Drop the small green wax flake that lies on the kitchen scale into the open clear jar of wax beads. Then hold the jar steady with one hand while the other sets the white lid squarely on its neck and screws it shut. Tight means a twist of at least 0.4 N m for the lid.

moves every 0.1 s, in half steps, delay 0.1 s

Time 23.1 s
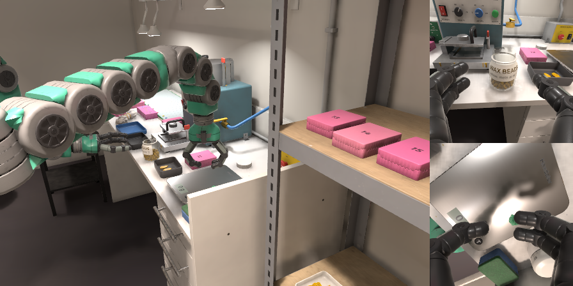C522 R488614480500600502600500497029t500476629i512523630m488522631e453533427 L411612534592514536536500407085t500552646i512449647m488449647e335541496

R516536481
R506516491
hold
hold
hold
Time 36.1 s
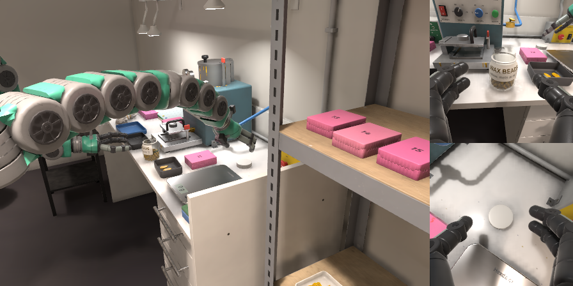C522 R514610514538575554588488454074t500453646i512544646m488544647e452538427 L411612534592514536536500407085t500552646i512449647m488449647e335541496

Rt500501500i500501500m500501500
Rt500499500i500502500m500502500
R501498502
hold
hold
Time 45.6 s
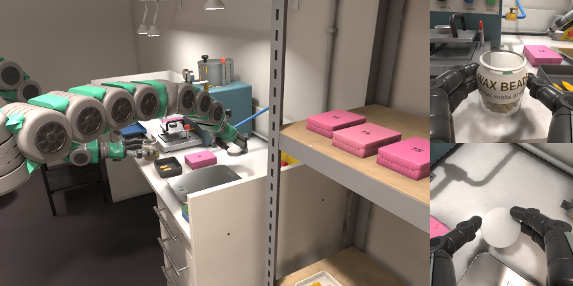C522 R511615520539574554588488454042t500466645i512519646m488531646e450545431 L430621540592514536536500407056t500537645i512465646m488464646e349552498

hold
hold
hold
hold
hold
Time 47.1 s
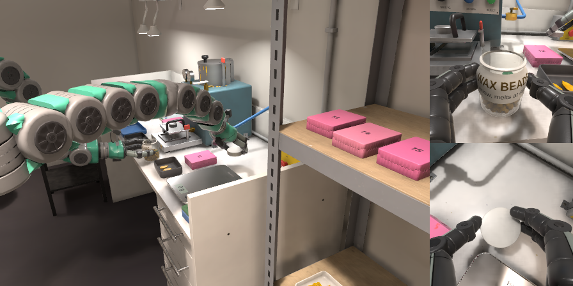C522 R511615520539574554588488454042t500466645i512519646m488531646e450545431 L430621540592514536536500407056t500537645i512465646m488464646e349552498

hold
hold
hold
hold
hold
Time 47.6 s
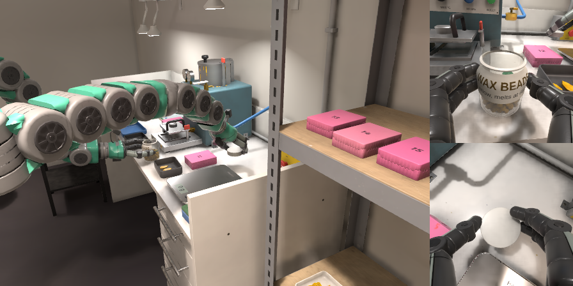C522 R511615520539574554588488454042t500466645i512519646m488531646e450545431 L430621540592514536536500407056t500537645i512465646m488464646e349552498

hold
hold
hold
hold
hold
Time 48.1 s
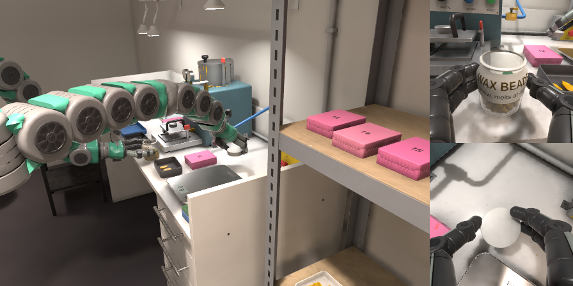C522 R511615520539574554588488454042t500466645i512519646m488531646e450545431 L430621540592514536536500407056t500537645i512465646m488464646e349552498

hold
hold
hold
hold
hold
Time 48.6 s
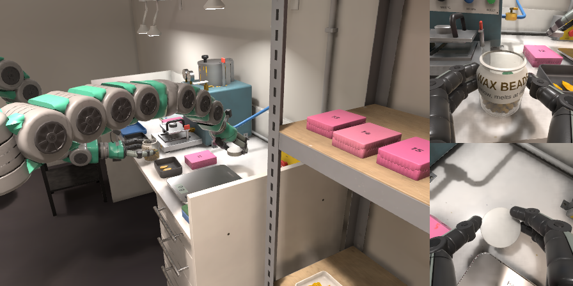C522 R511615520539574554588488454042t500466645i512519646m488531646e450545431 L430621540592514536536500407056t500537645i512465646m488464646e349552498

hold
hold
hold
hold
hold
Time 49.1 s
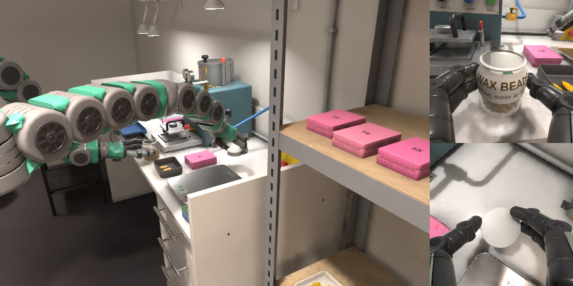C522 R511615520539574554588488454042t500466645i512519646m488531646e450545431 L430621540592514536536500407056t500537645i512465646m488464646e349552498

hold
hold
hold
hold
hold
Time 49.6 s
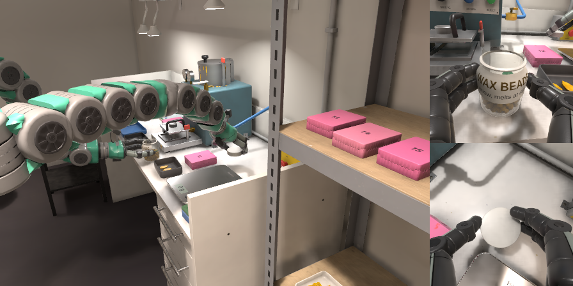C522 R511615520539574554588488454042t500466645i512519646m488531646e450545431 L430621540592514536536500407056t500537645i512465646m488464646e349552498

hold
hold
hold
hold
hold
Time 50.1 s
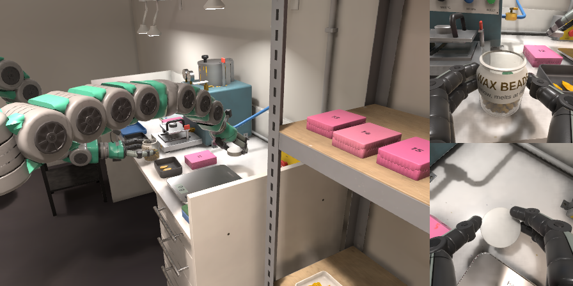C522 R511615520539574554588488454042t500466645i512519646m488531646e450545431 L430621540592514536536500407056t500537645i512465646m488464646e349552498

hold
hold
hold
hold
hold
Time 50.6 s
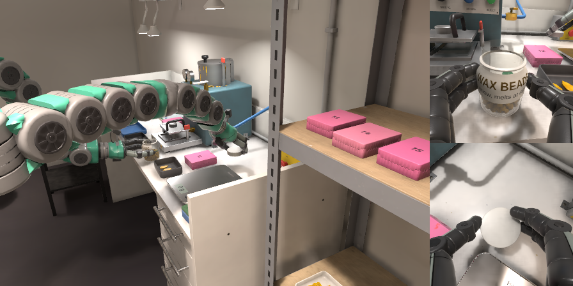C522 R511615520539574554588488454042t500466645i512519646m488531646e450545431 L430621540592514536536500407056t500537645i512465646m488464646e349552498

hold
hold
hold
hold
hold
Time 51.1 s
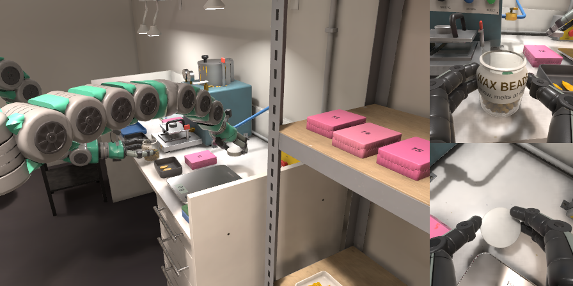C522 R511615520539574554588488454042t500466645i512519646m488531646e450545431 L430621540592514536536500407056t500537645i512465646m488464646e349552498

hold
hold
hold
hold
hold
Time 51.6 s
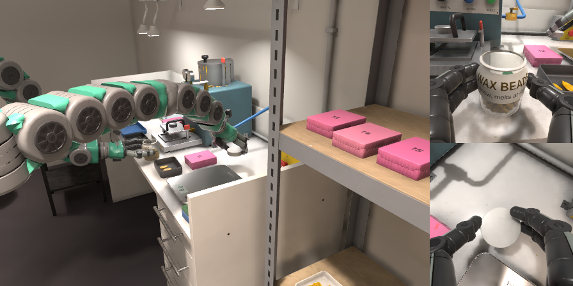C522 R511615520539574554588488454042t500466645i512519646m488531646e450545431 L430621540592514536536500407056t500537645i512465646m488464646e349552498

hold
hold
hold
hold
hold
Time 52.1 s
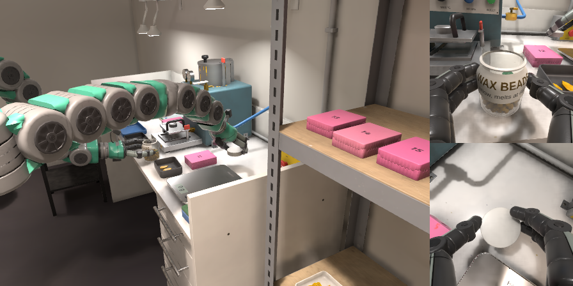C522 R511615520539574554588488454042t500466645i512519646m488531646e450545431 L430621540592514536536500407056t500537645i512465646m488464646e349552498

hold
hold
hold
hold
hold
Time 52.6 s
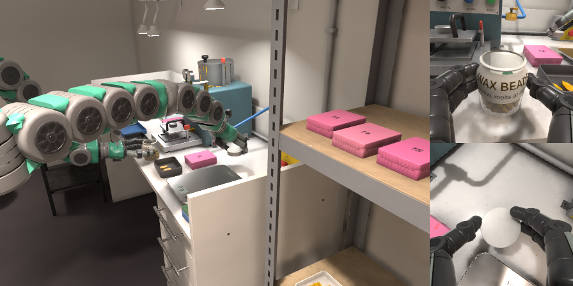C522 R511615520539574554588488454042t500466645i512519646m488531646e450545431 L430621540592514536536500407056t500537645i512465646m488464646e349552498

hold
hold
hold
hold
hold
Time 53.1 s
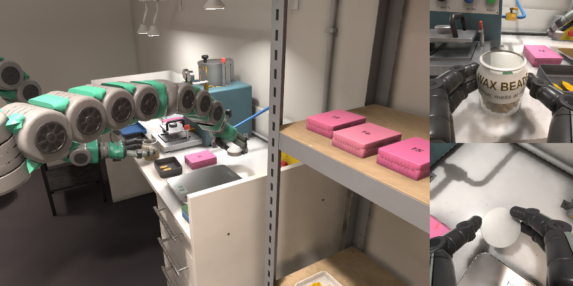C522 R511615520539574554588488454042t500466645i512519646m488531646e450545431 L430621540592514536536500407056t500537645i512465646m488464646e349552498

R478490502496492500500
R457478506494482501500
R438468510492474503500
R424468510490468504500
R411462513493462504500
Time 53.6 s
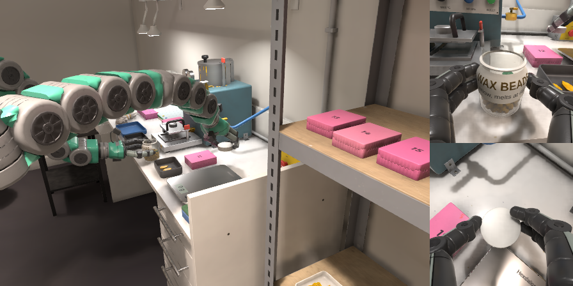C522 R498609521528578556595487470042t500466645i512519646m488531646e447537430 L430621540592514536536500407056t500537645i512465646m488464646e349552498

R405458514493460504500
R405458517496458505500e494470490
R400464522498456504500e493484493
R400470524500456504500e493496497
R398476528500458504500i500492497e492506505
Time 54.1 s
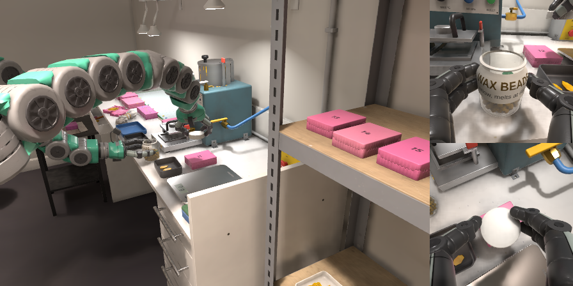C522 R471598527505580560599489508042t500466645i512519646m488531646e443528428 L430621540592514536536500407056t500537645i512465646m488464646e349552498

R400486532502460503500e494522509
R400494536505460504500e494536513
R406502537508464505500e496548517
R412508536508468502500
R422510534508474502500
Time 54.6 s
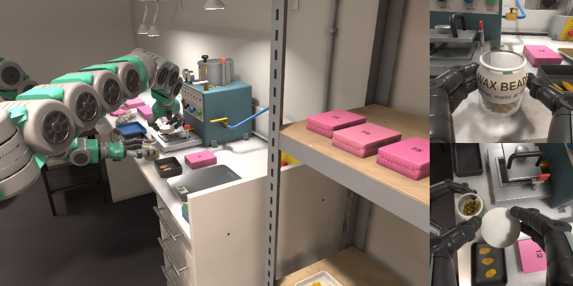C522 R445597536483577561591489539042t500466645i512519646m488531646e440537432 L430621540592514536536500407056t500537645i512465646m488464646e349552498

R439514526507480503500
R453514520506486501500
R465522512503492501500
R473524510
R480522505
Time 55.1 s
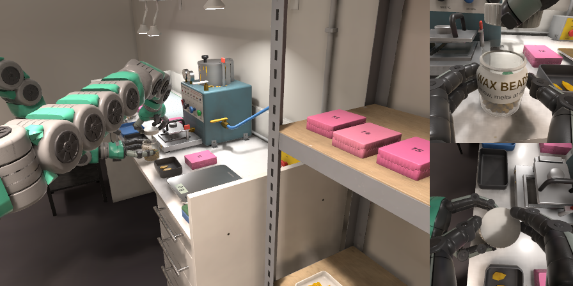C522 R434601540476575562587488549042t500466645i512519646m488531646e438545435 L431621540592514536536500407056t500537645i512465646m488464646e349552498

R489514502
R498504501
hold
hold
hold
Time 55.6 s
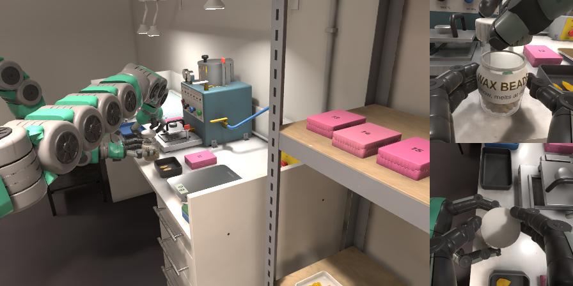C522 R432603541476575562587488549042t500466645i512519646m488531646e436546436 L430621540592514536536500407056t500537645i512465646m488464646e349552498

hold
hold
hold
hold
hold
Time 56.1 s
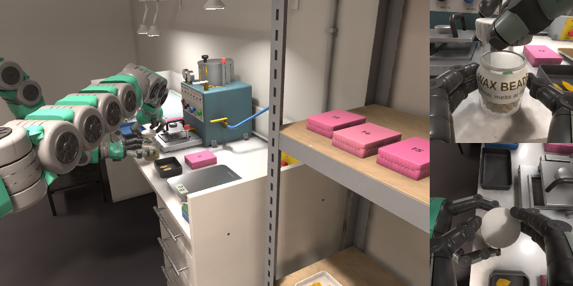C522 R432603541476575562587488549042t500466645i512519646m488531646e436546436 L430621540592514536536500407056t500537645i512465646m488464646e349552498

hold
hold
hold
hold
hold
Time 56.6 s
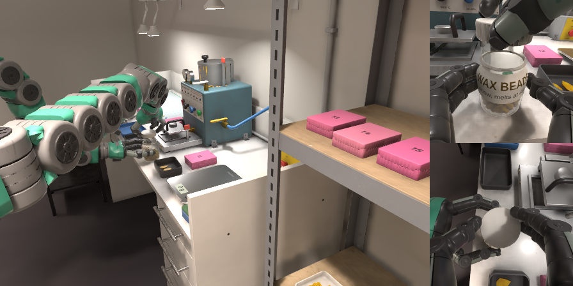C522 R432603541476575562587488549042t500466645i512519646m488531646e436546436 L430621540592514536536500407056t500537645i512465646m488464646e349552498

hold
hold
hold
R500504500
R500510500
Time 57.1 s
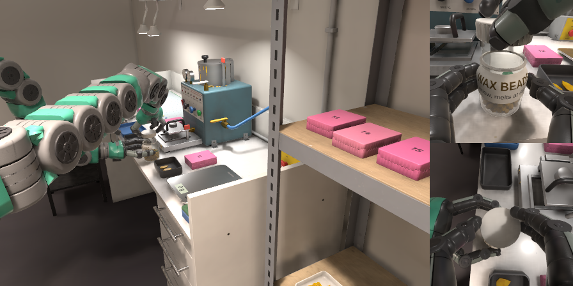C522 R432603541476575562587488549042t500466645i512519646m488531646e436546436 L430621540592514536536500407056t500537645i512465646m488464646e349552498

R500512500
R500510500
R500508500
R500508500
hold
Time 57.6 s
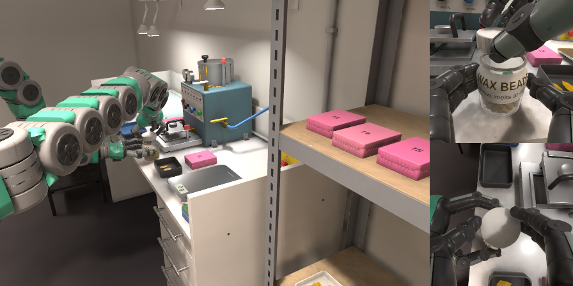C522 R432606541476575562587488549042t500466645i512519646m488531646e436548436 L430621540592514536536500407056t500537645i512465646m488464646e349552498

hold
hold
hold
hold
hold
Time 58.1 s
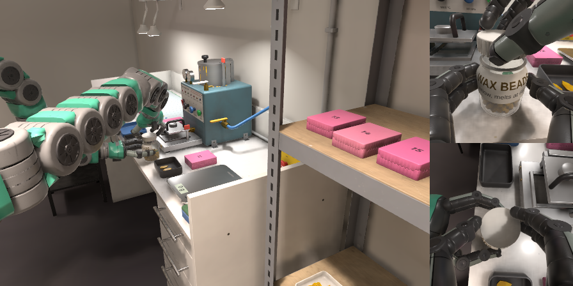C522 R432606541476575562587488549042t500466645i512519646m488531646e436548436 L430621540592514536536500407056t500537645i512465646m488464646e349552498

hold
hold
hold
hold
hold
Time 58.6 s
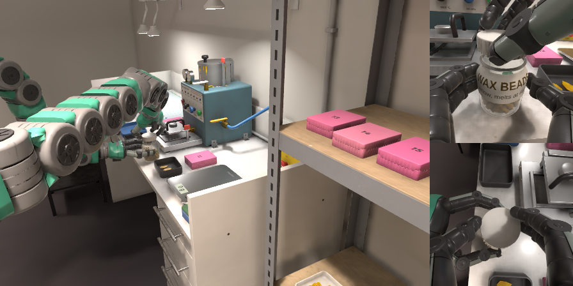C522 R432606541476575562587488549042t500466645i512519646m488531646e436548436 L430621540592514536536500407056t500537645i512465646m488464646e349552498

hold
hold
hold
hold
hold
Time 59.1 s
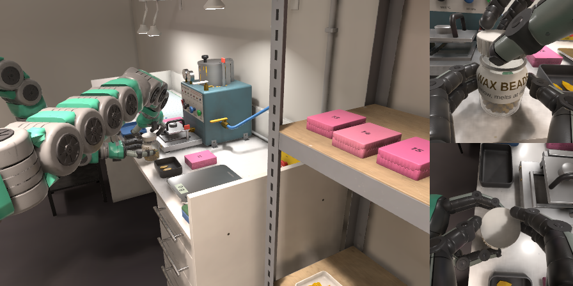C522 R432606541476575562587488549042t500466645i512519646m488531646e436548436 L430621540592514536536500407056t500537645i512465646m488464646e349552498

hold
hold
R500504500t500504500i500496499m500497500
R500506500t500499500i500501500m500501500
hold
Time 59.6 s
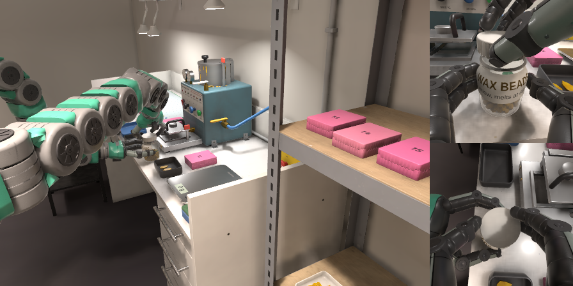C522 R432607541476575562587488549043t500465645i512519646m488532647e436548436 L430621540592514536536500407056t500537645i512465646m488464646e349552498

R500502500t500498500i500502500m500502500
R500502500t500498500i500503500m500502500
Rt500497500i500504500m500503500
Rt500491500i500514500m500508500
Rt500490500i500521500m500510500
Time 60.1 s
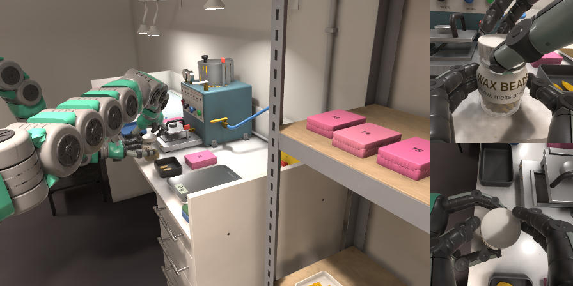C522 R432607541476575562587488549053t500461645i512525647m488536647e436549436 L430621540592514536536500407056t500537645i512465646m488464646e349552498

Rt500493500m500507500
Rt500499500
hold
hold
hold
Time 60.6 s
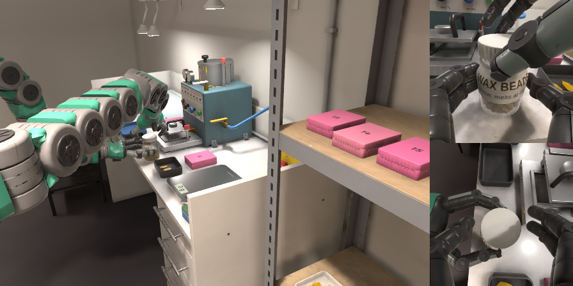C522 R432607541476575562587488549070t500456645i512543646m488542647e436549436 L430621540592514536536500407056t500537645i512465646m488464646e349552498

hold
hold
hold
hold
hold
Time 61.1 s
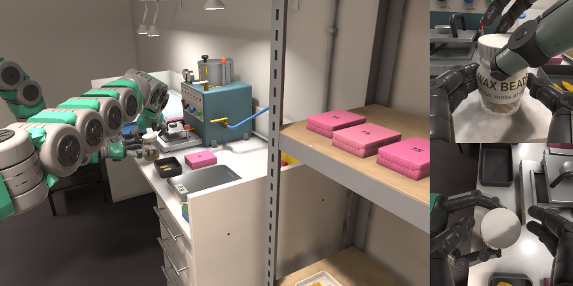C522 R432607541476575562587488549070t500456645i512543646m488542647e436549436 L430621540592514536536500407056t500537645i512465646m488464646e349552498

hold
hold
hold
hold
hold
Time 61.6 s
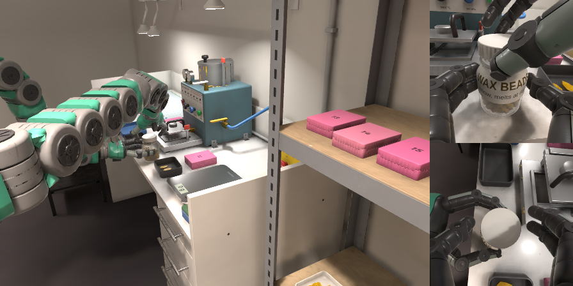C522 R432607541476575562587488549070t500456645i512543646m488542647e436549436 L430621540592514536536500407056t500537645i512465646m488464646e349552498

hold
hold
hold
hold
hold
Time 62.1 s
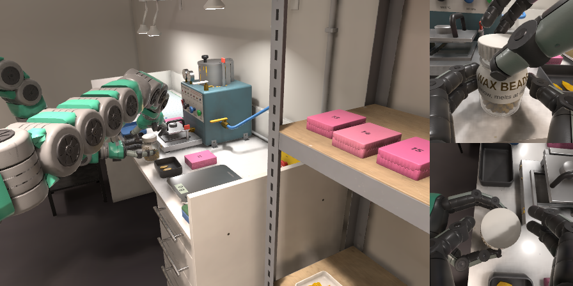C522 R432607541476575562587488549070t500456645i512543646m488542647e436549436 L430621540592514536536500407056t500537645i512465646m488464646e349552498

hold
hold
hold
hold
hold
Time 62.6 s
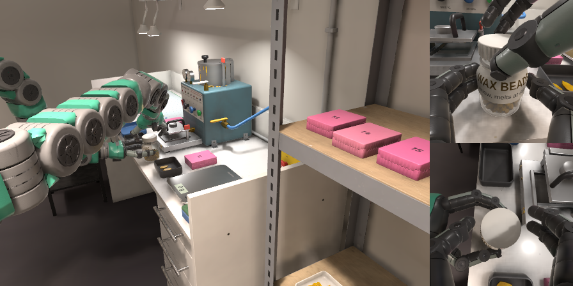C522 R432607541476575562587488549070t500456645i512543646m488542647e436549436 L430621540592514536536500407056t500537645i512465646m488464646e349552498

hold
hold
hold
hold
hold
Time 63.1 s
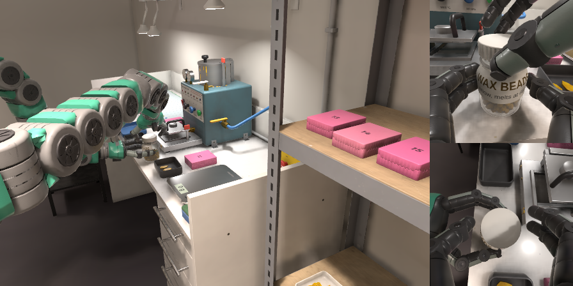C522 R432607541476575562587488549070t500456645i512543646m488542647e436549436 L430621540592514536536500407056t500537645i512465646m488464646e349552498

hold
hold
hold
hold
hold
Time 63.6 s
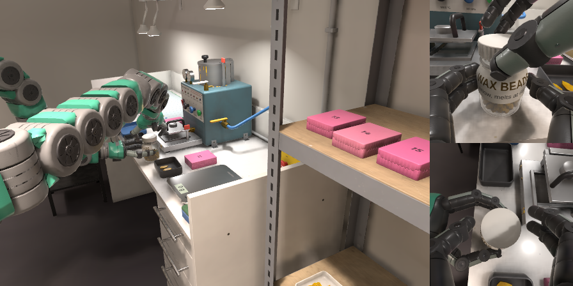C522 R432607541476575562587488549070t500456645i512543646m488542647e436549436 L430621540592514536536500407056t500537645i512465646m488464646e349552498

hold
hold
hold
hold
hold
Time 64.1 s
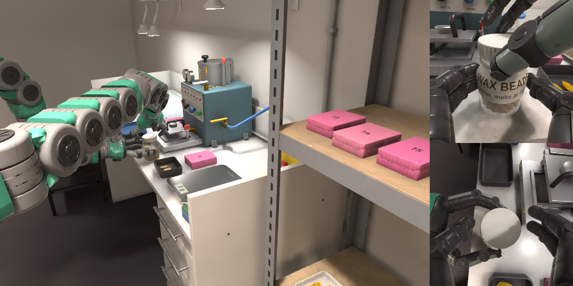C522 R432607541476575562587488549070t500456645i512543646m488542647e436549436 L430621540592514536536500407056t500537645i512465646m488464646e349552498

hold
hold
hold
hold
hold
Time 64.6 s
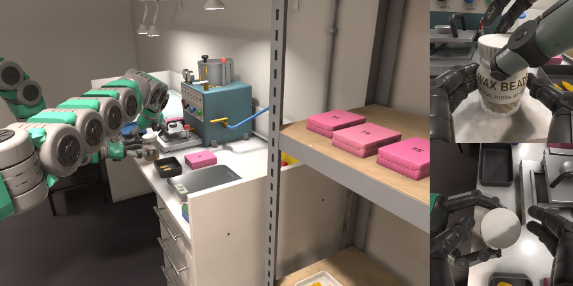C522 R432607541476575562587488549070t500456645i512543646m488542647e436549436 L430621540592514536536500407056t500537645i512465646m488464646e349552498

hold
hold
hold
hold
hold
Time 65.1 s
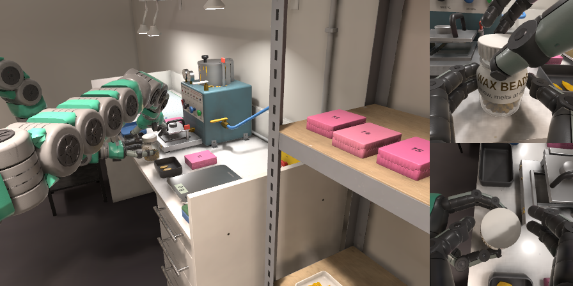C522 R432607541476575562587488549070t500456645i512543646m488542647e436549436 L430621540592514536536500407056t500537645i512465646m488464646e349552498

hold
R500490500t500501500i500499500m500499500
R500478500500498500500
R500462500503492493500 L500492500
R502452499506484487500 L500484500
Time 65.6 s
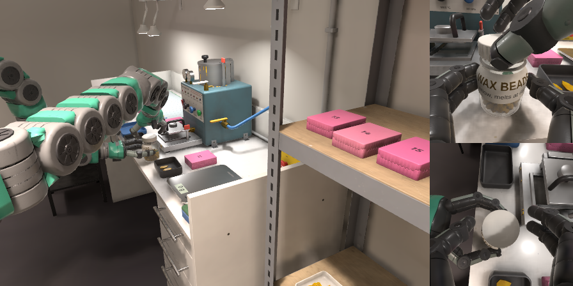C522 R432604541475575562586488550069t500456645i512542646m488542647e436547436 L430621540592514536536500407056t500537645i512465646m488464646e349552498

R502448499509470476500 L499476498
R498452497511458465500 L500470496
R496462490512446455500 L498470489
R495472484511438449500 L497472483
R494482478507432446500 L494482475e505476481
